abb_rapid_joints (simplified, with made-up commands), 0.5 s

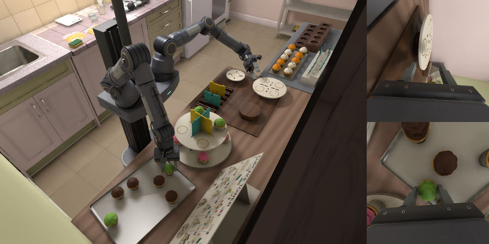R joints -11 47 -37 100 2 26 36, 488 -338 38, 11 -13 -99, -79 -61 0, 51. L joints 76 69 46 58 26 65 -30, 537 508 76, 73 -65 -21, 16 -14 98, 61. Torso joints 590. Base. Camera 920 -751 988, -42 53 -73, 81 58 -4
T_ROB_R: MoveAbsJ [-11.0,46.6,-37.1,100.3,2.1,26.0,36.2], v10, fine, tool0;
T_ROB_R: g_MoveTo 51.5;
T_ROB_L: MoveAbsJ [76.2,69.3,45.9,57.7,25.5,65.4,-29.7], v10, fine, tool0;
T_ROB_L: g_MoveTo 61.2;
Set_torso [589.8];
Set_base [0.0,0.0,0.0];

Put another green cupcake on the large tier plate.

T_ROB_R: MoveAbsJ [-13.5,44.4,-38.5,100.3,1.5,28.8,37.0], v20, fine, tool0;
T_ROB_R: g_MoveTo 50.3;
Set_base [-0.1,0.0,0.0];
